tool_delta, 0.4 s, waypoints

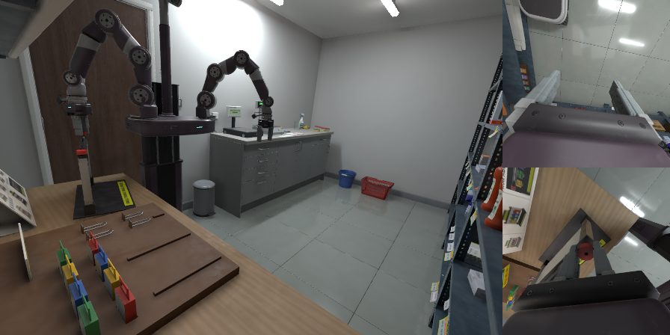R -745 178 1013, 2 100 0, 2 0 100, 28. L 98 212 1391, 0 100 0, 67 0 74, 94. Base. Camera 438, 2 28 96, 100 -7 0

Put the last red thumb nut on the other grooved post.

R499500510500500500472 L500500500 B500500500
